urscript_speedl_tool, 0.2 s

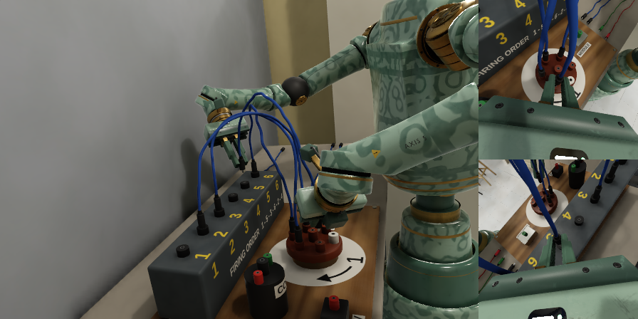R -36 274 900, 29 71 -65, -91 0 -41, 13. L 111 340 658, -10 71 70, 99 0 14, 14. Base. Camera 1266, -4 29 96, 99 14 0

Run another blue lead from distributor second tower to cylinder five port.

speedl(in_tool([-0.024, -0.002, 0.031, 0.00, 0.00, 0.00]), a=5) # right
rq_move(255) # right
speedl(in_tool([-0.027, 0.002, 0.029, 0.00, 0.00, 0.00]), a=5) # left
rq_move(254) # left
set_base([0.000, 0.000, 0.00])
